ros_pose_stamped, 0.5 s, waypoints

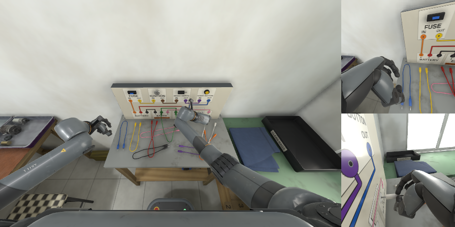R 640 -239 67, 55 -30 -78, -43 -90 4, 0, tips 16 36 108, 24 52 109, 6 45 65, -13 42 58. L 472 331 169, 12 -36 -92, -82 -56 11, 11, tips 17 -27 107, 26 -65 109, 6 -44 75, -13 -40 67. Base. Head 0 49. Camera 128 0 698, 66 0 -75, 0 -100 0
right_pose: {position: {x: 0.6397, y: -0.2389, z: 0.0669}, orientation: {x: 0.922, y: -0.201, z: 0.319, w: 0.093}}
right_gripper: {position: 0.0000}
right_thumb: {thumb_x: 0.0159, thumb_y: 0.0364, thumb_z: 0.1076}
right_index: {index_x: 0.0244, index_y: 0.0520, index_z: 0.1087}
right_middle: {middle_x: 0.0056, middle_y: 0.0450, middle_z: 0.0647}
right_ring: {ring_x: -0.0134, ring_y: 0.0419, ring_z: 0.0577}
left_pose: {position: {x: 0.4717, y: 0.3315, z: 0.1687}, orientation: {x: 0.872, y: -0.449, z: 0.140, w: 0.137}}
left_gripper: {position: 0.0109}
left_thumb: {thumb_x: 0.0174, thumb_y: -0.0270, thumb_z: 0.1073}
left_index: {index_x: 0.0256, index_y: -0.0650, index_z: 0.1087}
left_middle: {middle_x: 0.0056, middle_y: -0.0438, middle_z: 0.0751}
left_ring: {ring_x: -0.0131, ring_y: -0.0401, ring_z: 0.0670}
base: {forward: 0.0000, left: 0.0000, turn_left: 0.000}
head: {pan: 0.002, tilt: 0.850}

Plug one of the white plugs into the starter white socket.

right_pose: {position: {x: 0.6439, y: -0.2328, z: 0.0808}, orientation: {x: 0.918, y: -0.195, z: 0.334, w: 0.087}}
right_thumb: {thumb_x: 0.0182, thumb_y: 0.0442, thumb_z: 0.1039}
right_index: {index_x: 0.0244, index_y: 0.0447, index_z: 0.1049}
right_middle: {middle_x: 0.0056, middle_y: 0.0450, middle_z: 0.0637}
right_ring: {ring_x: -0.0135, ring_y: 0.0429, ring_z: 0.0567}
left_pose: {position: {x: 0.4717, y: 0.3316, z: 0.1687}, orientation: {x: 0.872, y: -0.449, z: 0.140, w: 0.137}}
left_thumb: {thumb_x: 0.0175, thumb_y: -0.0268, thumb_z: 0.1075}
left_index: {index_x: 0.0257, index_y: -0.0658, index_z: 0.1091}
left_middle: {middle_x: 0.0056, middle_y: -0.0436, middle_z: 0.0744}
left_ring: {ring_x: -0.0133, ring_y: -0.0407, ring_z: 0.0668}
head: {pan: 0.004, tilt: 0.851}
